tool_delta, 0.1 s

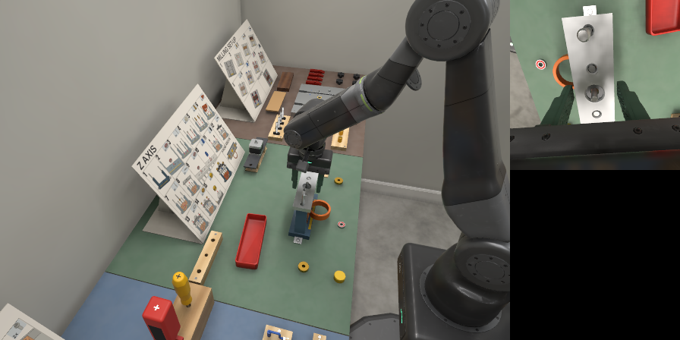R 130 681 682, 0 100 0, -96 0 27, 56. Base. Camera 811, -1 67 74, 100 2 0

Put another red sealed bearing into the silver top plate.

R500499475500500499500 B500500500
